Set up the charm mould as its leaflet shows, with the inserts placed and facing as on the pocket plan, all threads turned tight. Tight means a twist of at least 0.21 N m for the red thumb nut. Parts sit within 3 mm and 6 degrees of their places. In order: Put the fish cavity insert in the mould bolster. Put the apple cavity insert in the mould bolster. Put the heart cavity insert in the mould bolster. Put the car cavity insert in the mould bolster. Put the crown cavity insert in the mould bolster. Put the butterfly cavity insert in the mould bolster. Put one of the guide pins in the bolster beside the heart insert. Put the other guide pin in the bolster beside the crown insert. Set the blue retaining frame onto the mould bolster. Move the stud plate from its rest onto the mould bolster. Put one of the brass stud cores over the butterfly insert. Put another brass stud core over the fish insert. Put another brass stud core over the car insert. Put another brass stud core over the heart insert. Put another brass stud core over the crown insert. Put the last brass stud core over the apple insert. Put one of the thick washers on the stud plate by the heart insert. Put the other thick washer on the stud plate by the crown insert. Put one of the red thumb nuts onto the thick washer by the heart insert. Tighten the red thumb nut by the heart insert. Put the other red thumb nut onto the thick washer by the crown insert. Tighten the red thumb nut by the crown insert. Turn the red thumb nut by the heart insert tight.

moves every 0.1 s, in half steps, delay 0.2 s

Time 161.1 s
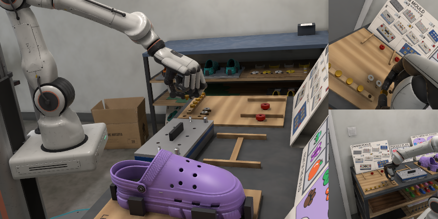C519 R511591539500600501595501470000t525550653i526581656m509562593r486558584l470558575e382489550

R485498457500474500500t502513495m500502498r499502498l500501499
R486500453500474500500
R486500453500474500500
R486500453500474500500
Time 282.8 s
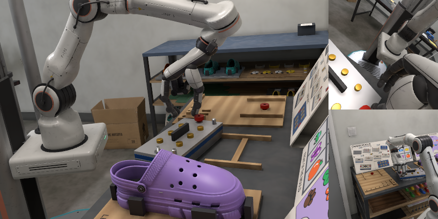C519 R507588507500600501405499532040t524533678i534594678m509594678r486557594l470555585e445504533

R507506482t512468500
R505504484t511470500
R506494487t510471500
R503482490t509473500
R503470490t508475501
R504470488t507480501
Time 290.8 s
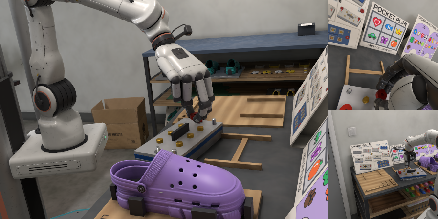C519 R511582475500600502557501418019t521547676i534586677m508588678r485561579l469559572e401488547

R434498439497478500500
R437500441499478502500
R445506448499482502500
R462520467499490502500
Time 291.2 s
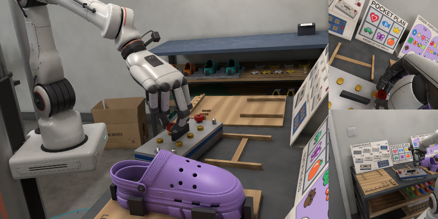C519 R495582461500600501571501429019t521547676i534586677m508588678r485561579l469559572e397488549

R483528486
R494520498
R499506502t501514496i499494499m500490496
Rt500512497i499496499m500491497
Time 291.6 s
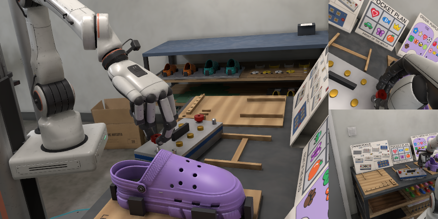C519 R487585453500600502577501436019t521547676i534586677m508588678r485561579l469559572e398488547

hold
Rt500512497m500492497
Rt500512497
R502500501t500511497i500497499
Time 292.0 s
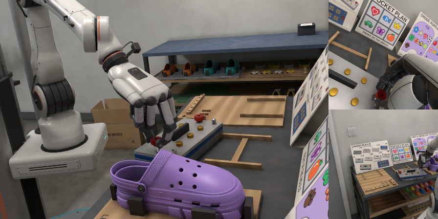C519 R487586453500600501577501436020t521546676i533586677m509588678r485561579l469559572e398488547

R502500501500498500500
Rm499493497
Rt500510497
hold
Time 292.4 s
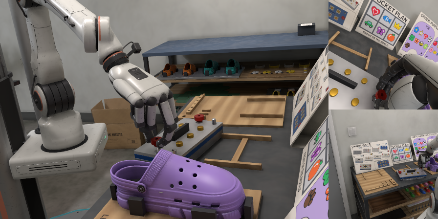C519 R487586453499600501577501436020t521546676i534586677m509588678r485561579l469559572e398488547

hold
R500500503501500498500t501512497i499497499m500493497
R499502504
R499506504t501514496i499495499m500491497
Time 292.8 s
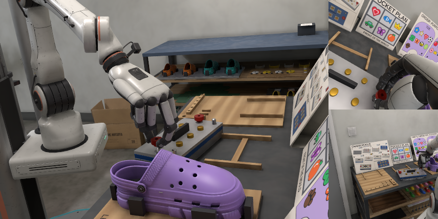C519 R487586453500600501577501436020t521546676i534586677m508588678r485561579l469559572e398488547

R499506502
R499508502
R499508502t500512497i499496499
R499508502
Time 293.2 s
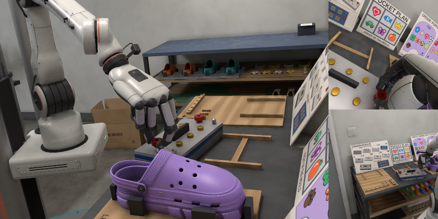C519 R487587454500600502577501436020t521546676i534586678m509588678r485561579l469559572e398488547

R499508502t500511497m500492497
R499506502
Rt501512496m500491496
Rt501513496i499495498
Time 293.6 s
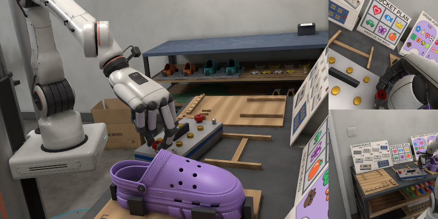C519 R487589454500600502577501436020t521546676i533586678m509589678r485561579l469559572e399488546

Rt501514496m500490496
R499502502500502500500t501516496i499493498m499489496
R499500502500512500500t501519494i499492498m499488495
R499500502502526501500t501520494
R497500500502536501500t501519494
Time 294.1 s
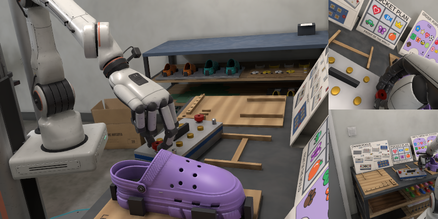C519 R487589454501600501576501435019t521546676i533586677m509588678r485561579l469559572e399488546

R499500502499536502500t501517495i499493498
R499500502499534502500t501516495
R499500502500536503500i499494498m500489496
R500500500500538503500t501515496
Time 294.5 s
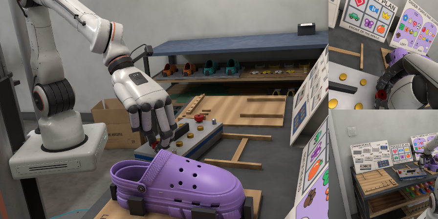C519 R487589454501600502557501418019t521547676i534586678m509588678r485561579l469559572e398488548

R499500502499546502500
R499500502499554502500
R499500502499552502500t501514496i499495498
R499500502500548503500m499490496
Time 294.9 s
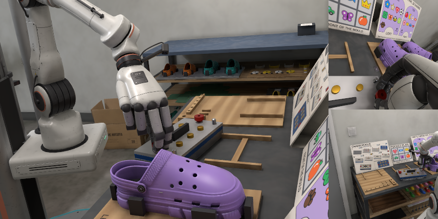C519 R487589453501600501528501404019t521547676i534586678m509589678r485561579l469559572e399488547

R497500500502530501500t501513496
R497500500502510501500t500513496
Rt500515496
hold
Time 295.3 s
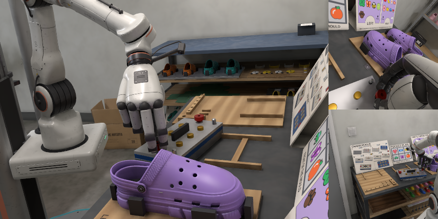C519 R487589453501600501500501400020t522546676i534586677m509588678r485561579l469559572e403488544

Rt500513497m500491497
Rt500505499i499498500m500497499
Rt500499500i500501500m500501500
Rt500499500i500501500
Rt500498500i500502500m500502500
R499500502t500498500i500502500m500502500
Rt500495500i500505500m500504500r500499501l500499501
Ri500506500r500498506l501498505
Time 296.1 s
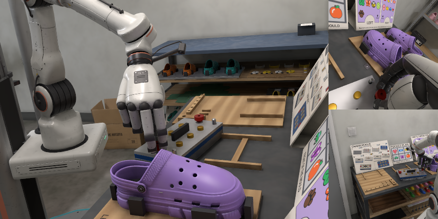C519 R487589453500600501500501400023t522544677i534588678m509590678r485561579l469559572e404488544

Rt499496500i500504500r500498505l502496506
Rr500498510l501498507
Rr500499506l500499504
R499496492r500500505l500500502
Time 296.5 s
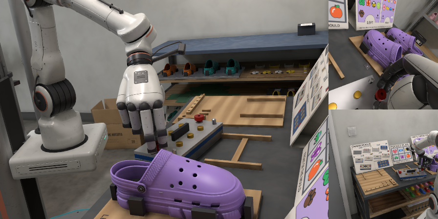C519 R487589453500600501500501400033t522540677i534594678m509594678r485559584l469557576e404488544

R500492484r500500503l501500502
R511492480r500500503l501500502
R521496481t500501500l501500502
R520500478r500499502l501500503
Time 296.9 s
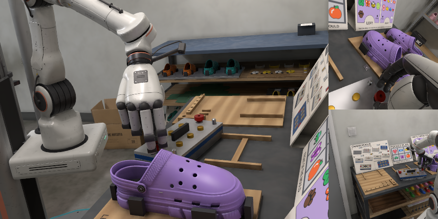C519 R487589452500600501500501400035t521538677i534594678m509594678r486558590l469556580e404489543

R514500473t501506499
R504500470t501509499
R491500470t500511498
R479500475t497512498
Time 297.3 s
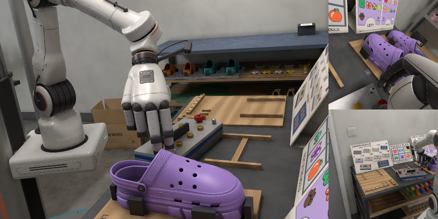C519 R491588447500600502500502400041t523532678i534594678m509594678r486557593l470556584e410490539

R470500483t495508498
R464500494t490509498
R462500505t487504499
R471500520t489496500
